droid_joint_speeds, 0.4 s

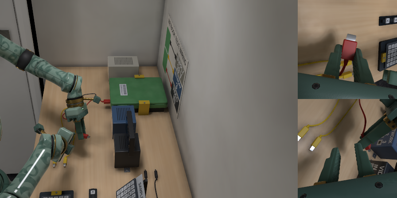R joints 31 45 -58 119 70 -55 -68, 378 -63 139, 25 68 -69, 55 49 68, 26. L joints 39 21 -56 96 77 -84 57, 434 1 105, 11 -51 -85, -37 -82 44, 20. Torso joints 414. Base. Camera 398 -927 1064, 23 74 -64, 97 -23 8

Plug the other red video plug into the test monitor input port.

[-0.09, -0.11, 0.04, 0.12, -0.18, -0.54, 1.01, 0.77, 0.29, -0.35, -0.20, -0.25, -0.37, -0.51, 0.78, 1.00, 0.001, 0.000, 0.000, 0.000]
